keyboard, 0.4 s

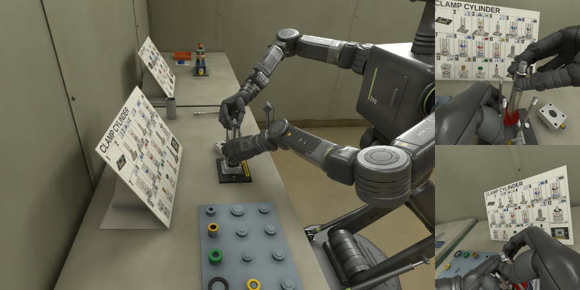R 65 432 824, 8 52 -85, -100 0 -9, 8, tips 14 35 124, 23 57 125, 5 60 125, -10 43 56, -22 42 51. L 66 534 818, -14 75 65, 97 -1 23, 21, tips 15 -22 124, 15 -72 125, 6 -43 72, -10 -40 64, -21 -40 58. Base. Camera 614, 1 53 85, 100 -2 0

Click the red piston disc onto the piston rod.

R> x8 L> d1 r3 x6 thumb 0 -2 0 middle 0 -1 -3 ring 0 -1 -1 little -1 -1 -2
